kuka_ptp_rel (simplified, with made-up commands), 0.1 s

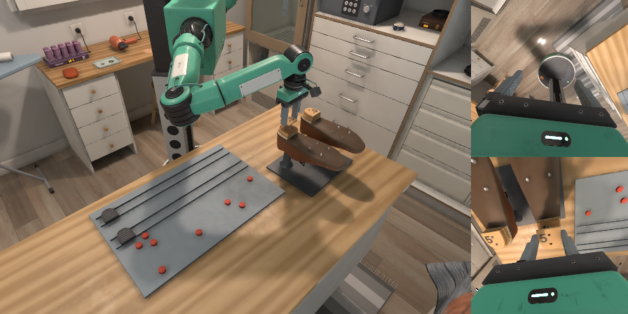R joints 40 81 -26 111 -90 106 64, 450 -499 212, 0 0 -100, -63 -78 0, 47. L joints 121 45 -89 119 -59 100 -104, 417 184 371, 0 0 -100, 0 -100 0, 110. Torso joints 633. Base. Camera 376 -1391 797, -9 75 -65, 99 12 0

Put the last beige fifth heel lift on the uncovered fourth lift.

R: PTP_REL {A1 -0.41, A2 -0.03, A3 -0.23, A4 -0.14, A5 -0.31, A6 -0.57, A7 -0.17}
R: GRIP(36.7)
